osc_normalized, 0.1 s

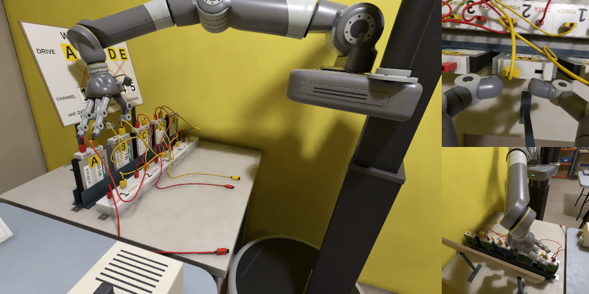R 651 367 199, -21 -12 -97, -36 93 -3, 28, tips 0 -26 157, 30 125 157, 0 25 160, -30 125 157. Base. Camera -53 755 454, 52 -76 -39, -80 -59 8

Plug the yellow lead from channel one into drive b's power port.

[-0.009, -0.003, 0.093, 0.000, 0.000, 0.000, 0.61, 0.000, 0.000, 0.000, 0.000, 0.000, 0.000, 0.000, 0.000, 0.000, 0.000, 0.000, 0.000, 0.000, 0.000, 0.000]
